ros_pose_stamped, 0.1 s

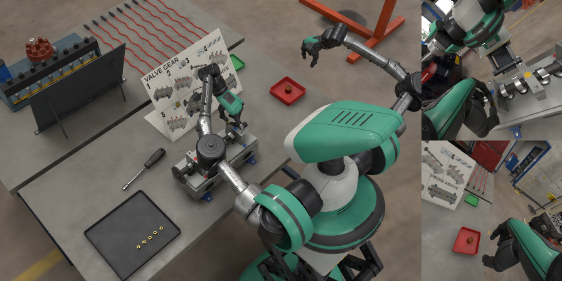R 472 -400 250, 0 0 -100, 97 -25 0, 23, tips 15 21 125, 15 73 125, 6 44 74, -10 40 66, -21 39 59. L 493 -9 154, -1 -1 -100, 97 23 -1, 3, tips 18 -33 106, 19 -58 108, 7 -45 63, -11 -43 56, -22 -42 51. Base. Camera -263 698 1404, 47 -38 -80, -65 -76 -2
right_pose: {position: {x: 0.4721, y: -0.4003, z: 0.2499}, orientation: {x: -0.791, y: -0.612, z: 0.001, w: 0.000}}
right_gripper: {position: 0.0228}
right_thumb: {thumb_x: 0.0149, thumb_y: 0.0206, thumb_z: 0.1247}
right_index: {index_x: 0.0150, index_y: 0.0732, index_z: 0.1251}
right_middle: {middle_x: 0.0058, middle_y: 0.0435, middle_z: 0.0743}
right_ring: {ring_x: -0.0096, ring_y: 0.0402, ring_z: 0.0656}
right_little: {little_x: -0.0213, little_y: 0.0389, little_z: 0.0594}
left_pose: {position: {x: 0.4931, y: -0.0088, z: 0.1537}, orientation: {x: 0.621, y: 0.784, z: -0.005, w: 0.000}}
left_gripper: {position: 0.0031}
left_thumb: {thumb_x: 0.0184, thumb_y: -0.0332, thumb_z: 0.1064}
left_index: {index_x: 0.0194, index_y: -0.0578, index_z: 0.1085}
left_middle: {middle_x: 0.0067, middle_y: -0.0448, middle_z: 0.0632}
left_ring: {ring_x: -0.0105, ring_y: -0.0426, ring_z: 0.0559}
left_little: {little_x: -0.0219, little_y: -0.0415, little_z: 0.0508}
base: {forward: 0.0000, left: 0.0000, turn_left: 0.000}

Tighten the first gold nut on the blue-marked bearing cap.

right_pose: {position: {x: 0.4721, y: -0.3993, z: 0.2502}, orientation: {x: -0.791, y: -0.612, z: 0.001, w: 0.000}}
right_gripper: {position: 0.0226}
right_thumb: {thumb_x: 0.0150, thumb_y: 0.0206, thumb_z: 0.1247}
right_index: {index_x: 0.0150, index_y: 0.0734, index_z: 0.1252}
right_middle: {middle_x: 0.0057, middle_y: 0.0436, middle_z: 0.0745}
right_ring: {ring_x: -0.0097, ring_y: 0.0402, ring_z: 0.0651}
right_little: {little_x: -0.0207, little_y: 0.0392, little_z: 0.0596}
left_pose: {position: {x: 0.4952, y: -0.0059, z: 0.1532}, orientation: {x: 0.429, y: 0.903, z: 0.002, w: -0.001}}
left_gripper: {position: 0.0093}
left_thumb: {thumb_x: 0.0174, thumb_y: -0.0291, thumb_z: 0.1069}
left_index: {index_x: 0.0184, index_y: -0.0634, index_z: 0.1084}
left_middle: {middle_x: 0.0067, middle_y: -0.0443, middle_z: 0.0667}
left_ring: {ring_x: -0.0100, ring_y: -0.0406, ring_z: 0.0579}
left_little: {little_x: -0.0214, little_y: -0.0411, little_z: 0.0513}
